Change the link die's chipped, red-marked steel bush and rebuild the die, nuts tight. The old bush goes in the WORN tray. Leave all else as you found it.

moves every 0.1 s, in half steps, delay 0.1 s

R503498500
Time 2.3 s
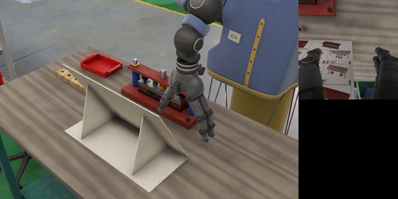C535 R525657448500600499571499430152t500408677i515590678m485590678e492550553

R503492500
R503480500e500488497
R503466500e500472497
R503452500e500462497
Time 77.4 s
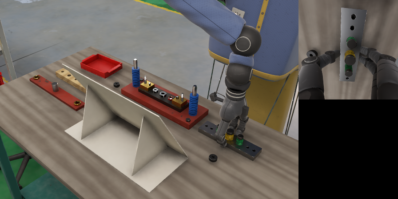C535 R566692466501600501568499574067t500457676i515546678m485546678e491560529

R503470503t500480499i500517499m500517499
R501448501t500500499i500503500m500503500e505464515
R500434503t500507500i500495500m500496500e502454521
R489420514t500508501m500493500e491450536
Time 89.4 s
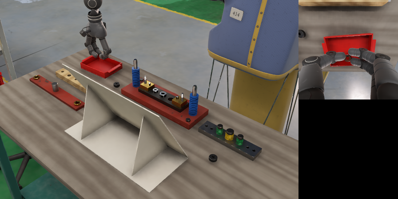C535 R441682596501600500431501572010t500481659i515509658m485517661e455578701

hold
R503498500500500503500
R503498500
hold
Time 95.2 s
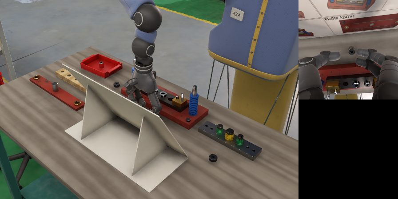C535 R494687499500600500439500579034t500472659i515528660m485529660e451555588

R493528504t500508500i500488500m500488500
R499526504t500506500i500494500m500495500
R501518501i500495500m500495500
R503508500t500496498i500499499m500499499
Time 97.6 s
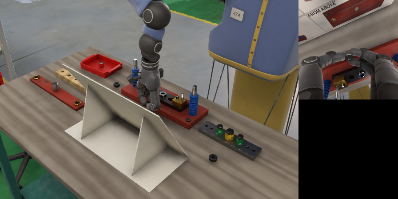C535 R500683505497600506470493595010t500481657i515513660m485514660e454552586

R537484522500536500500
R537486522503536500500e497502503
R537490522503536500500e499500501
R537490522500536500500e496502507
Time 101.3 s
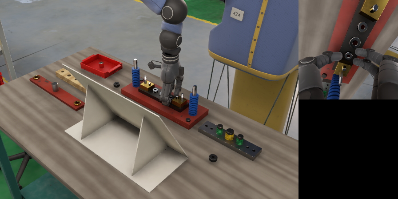C535 R519686517503600506539493592030t500473659i515528660m485524660e451558587

hold
hold
hold
R503490500500508500500
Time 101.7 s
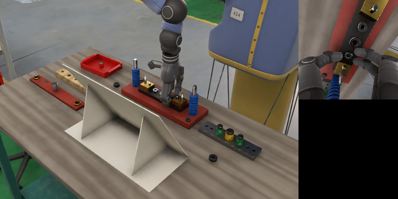C535 R519686517503600506539494592029t500474659i515525660m485525660e451558587

R503478500500520500500
R506476503500524500500e498490517
R509486508499520501500
R512494511497516503500
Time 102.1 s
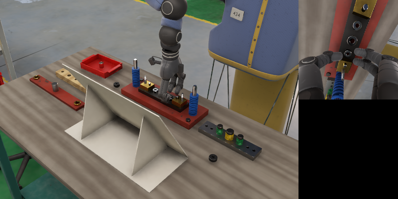C535 R520682518504600505551494586029t500474659i515525660m485525660e450557589

R516498512496516504500
R516498512496516504500
R515496514497516503500
R515498514497516503500
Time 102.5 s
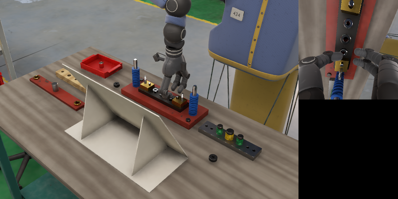C535 R522682521501600502562498578029t500474659i515525660m485525660e450556590

R514502511497514503500
R512506508497510503500
R506510503
R504502501501502501500
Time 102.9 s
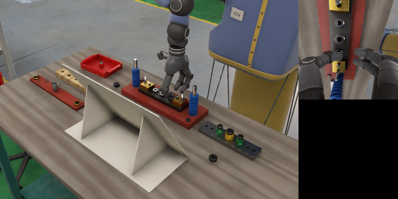C535 R524684522500600500568501573029t500474659i515525660m485525660e450557589

R503482500
R503460500500500500500e505472521
R503444500
R503442500
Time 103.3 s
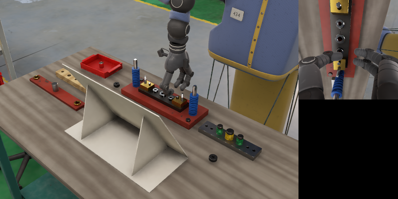C535 R524678522500600500568500573028t500474659i515525660m485525660e451554590

R503454500
R501472499
R503488500
R503496500
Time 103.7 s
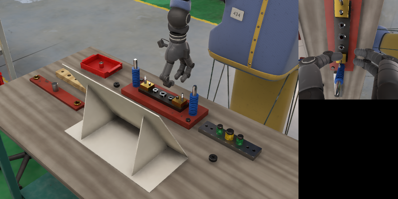C535 R524670522500600500568500573028t500474659i515525660m485525660e453548594

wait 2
Rt500498503i500502503m500502503
Rt500486512i500516513m500516513
Rt500461520i500540519m500540519
Rt500445515i500551515m500551515
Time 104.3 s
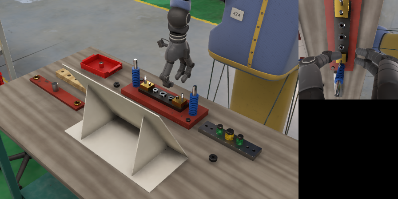C535 R524670522500600500568500573045t500466667i515534669m485534669e453548594

Rt500454507i500544506m500544506
Rt500474499
Rt500486497i500515497m500515497
Rt500493498i500508498m500508498
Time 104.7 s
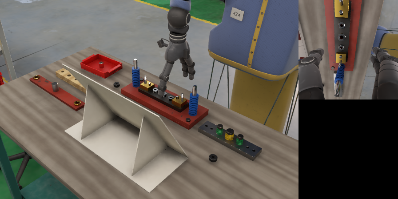C535 R524670522500600500568500573151t500412678i515585679m485585679e453548594

hold
hold
R510484493t500509500i500491500m500491500
R518470481t500512500i500487500m500488500
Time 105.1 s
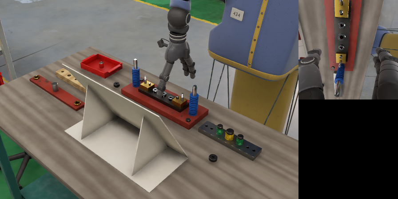C535 R524670522500600500568500573152t500408677i515590678m485590678e453548594

R534468458t500511500i500488500m500489500e524476462
R550474435t500509499i500489499m500490499e536478435
R561484420t500507500i500489500m500489500e543488414
R567492415t500506500i500488500m500489500e545498405
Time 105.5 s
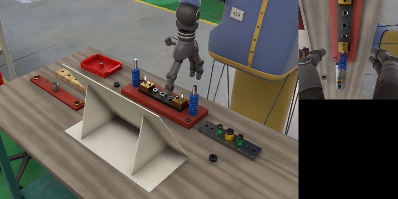C535 R534664509500600500568500573126t500424677i515572678m485573678e461542580

R568500413t500506500i500488500m500488500e548504405
R568506413t500507500i500495500m500490500e548510408
R568512416t500508500i500495500m500495500e551514411
R568516416t500508500m500497500e554518411
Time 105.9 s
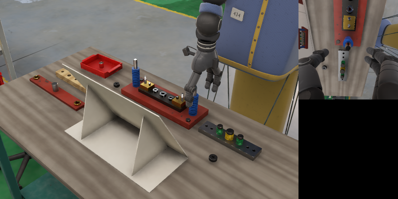C535 R547665492500600501568499573108t500431677i515562678m485561678e470542563

R568522416t500500501i500496500m500497500e555524412
R565528416t500511501i500487500m500487500e556526418
R559536426t500503499i500499500m500499500
R550540438t500505499i500498500m500499500
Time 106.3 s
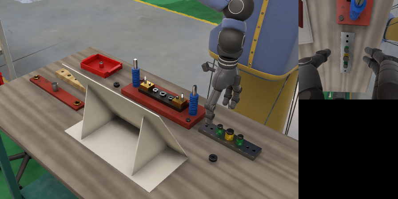C535 R561670474500600501568499573093t500439678i515554678m485554678e484546544

R533538459t500498499i500506500m500506500
R516534480
R505518494
hold
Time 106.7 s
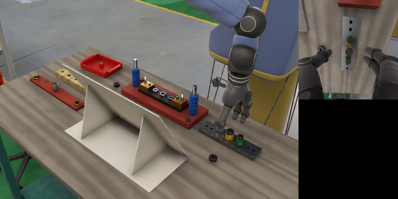C535 R566679466500600501568500573097t500439677i515558678m485558678e491553533

hold
R503498500m500501500
R503502500t500505500i500496500m500496500
R506514500t500513500i500488500m500488500
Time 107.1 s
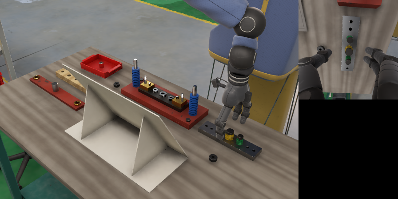C535 R567679466500600500568500573097t500440677i515559678m485559678e490553533

R507530501t500512500
R507544501i500488500m500488500
R504552501t500510500i500488500m500488500e501530484
R503544500t500511500i500488500m500488500e497528489
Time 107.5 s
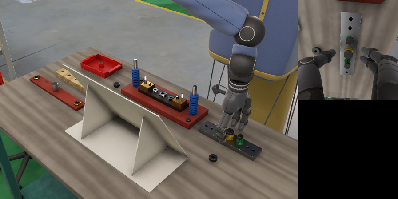C535 R567686466500600500568500573073t500451677i515546678m485546678e490558530

R504530501t500512500i500488500m500488500e497524492
R501514501t500512500i500488500m500488500
R501504501t500503499i500498499m500498499
Rt500515496i500489497m500489497
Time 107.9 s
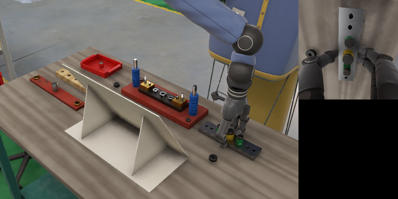C535 R568691467500600500568500573052t500461677i515536679m485536679e491561529

Rt500528490i500480493m500479493
Rt500534487i500474492m500474492
hold
Rt500534487i500472492m500472492
Rt500534488
hold
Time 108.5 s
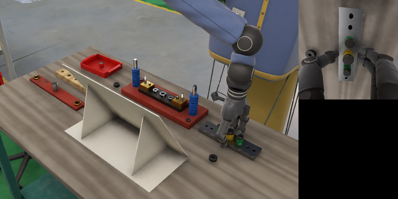C535 R567692467500600500568500573049t500463676i515535677m485535677e490562529

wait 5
R501498501
R501494501
R501490501
R501486501
R501484501
R503480500
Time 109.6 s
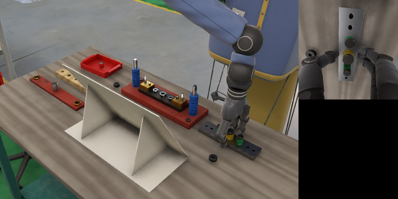C535 R567692467500600501568500573049t500463676i515535678m485535678e490561529

R503476500
R503474500
R503478500
R503472500
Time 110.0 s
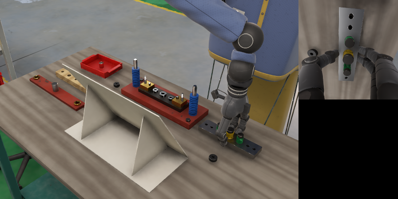C535 R567690467500600500568500573049t500463676i515535678m485535678e490560529

hold
hold
R503488500500502500500
hold
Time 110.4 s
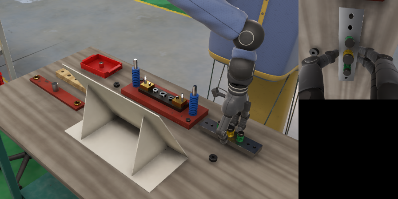C535 R567688467500600500568500573049t500463676i515535678m485535678e491559530

hold
hold
R490480493
R475470482
R454454476
